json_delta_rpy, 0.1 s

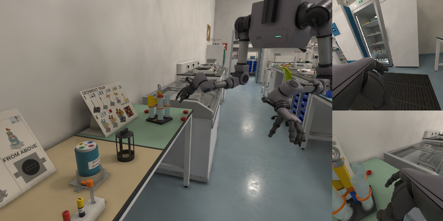R 418 -397 949, 54 -10 -84, -26 -97 -5, 40, tips 15 9 124, 24 84 126, 5 43 74, -11 40 66, -27 37 59. L 325 315 931, 44 12 -89, -16 -96 -21, 96, tips 15 12 123, 26 -105 124, 5 -106 125, -16 -106 122, -40 -102 103. Base. Camera 1110 779 1284, -43 -86 -29, -89 45 0

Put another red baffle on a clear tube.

{"right": {"position": {"x": -12.9, "y": 4.8, "z": -15.1}, "rotation": {"roll": -0.2, "pitch": 0.1, "yaw": 4.0}}}
